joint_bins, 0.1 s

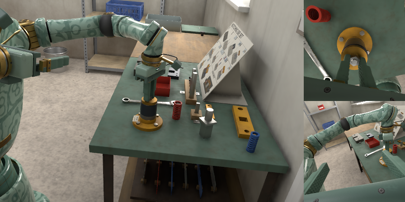R joints 66 31 -3 137 -105 94 -24, 397 -91 316, 11 97 -21, 99 -12 -3, 110. L joints 115 31 -90 81 136 -118 -114, 610 179 110, 0 1 -100, -40 -92 -1, 18. Torso joints 171. Base. Camera 743 -622 535, -13 87 -48, 98 19 7

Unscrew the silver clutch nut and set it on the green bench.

128 128 128 128 128 128 128 255 133 127 120 127 130 135 163 0 128 128 128 128
